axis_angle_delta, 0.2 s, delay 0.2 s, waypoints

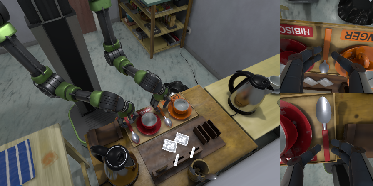R 493 104 42, 10 -4 -99, -9 -100 3, 24, tips 0 -21 146, 12 20 146, -12 20 147. L 513 309 47, 13 -4 -99, 12 99 -2, 23, tips 0 21 146, 12 -20 147, -12 -19 146. Base. Camera 895 -50 865, -52 30 -80, 53 85 -3

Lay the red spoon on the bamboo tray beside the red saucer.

right position: -1.5 -0.5 7.5; gripper: 2.4; thumb: 0.0 0.0 0.0; index: 0.0 0.0 0.0; middle: 0.0 0.0 0.0
left position: -2.9 1.2 8.4; rotation: -0.07 0.99 -0.14 0.1; gripper: 2.3; thumb: 0.0 -0.1 0.0; index: 0.0 0.0 0.0; middle: 0.0 0.0 0.0
base: 0.0 0.1 0.0
